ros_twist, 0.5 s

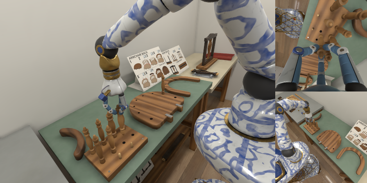R 475 251 206, 0 0 -100, 100 -6 0, 13, tips 0 -14 145, 13 7 146, -13 8 146. Base. Camera 85 533 537, 61 -64 -47, -75 -65 -9

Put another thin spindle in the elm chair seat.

twist: {linear: {x: 0.066, y: -0.206, z: 0.037}, angular: {x: 0.00, y: 0.00, z: 0.00}}
gripper: {position: 0.000}
thumb: {thumb_x: 0.000, thumb_y: 0.000, thumb_z: 0.000}
index: {index_x: 0.000, index_y: 0.000, index_z: 0.000}
middle: {middle_x: 0.000, middle_y: 0.000, middle_z: 0.000}
cmd_vel: {linear: {x: 0.000, y: 0.000}, angular: {z: 0.000}}
